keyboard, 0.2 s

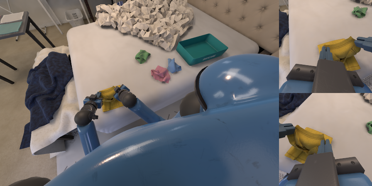R -158 569 341, -47 59 66, 63 -30 72, 4. L -279 569 296, -5 53 85, 99 16 -4, 2. Base. Camera 691, 0 88 48, 100 0 0

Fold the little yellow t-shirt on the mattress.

R> a5 r17 w16 i1 z2 L> a5 r17 w16 i1 z3
